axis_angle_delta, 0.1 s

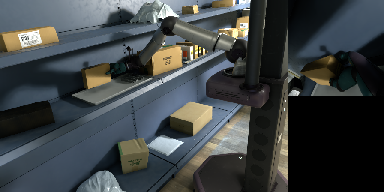R 762 274 882, 2 97 -22, 100 -2 0, 36, tips 14 22 124, 24 72 125, 6 73 125, -10 42 56, -22 42 51. Base. Camera -344 1052 1258, 66 -65 -39, -73 -68 -10

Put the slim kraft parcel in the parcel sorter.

position: -4.3 -3.0 0.7; rotation: -0.01 0.01 -1.00 5.0; gripper: 2.1; thumb: 0.5 3.5 -1.3; index: -0.3 -2.1 -0.6; middle: -0.1 -1.8 -0.6; ring: 0.0 0.0 0.0; little: 0.0 0.0 0.0
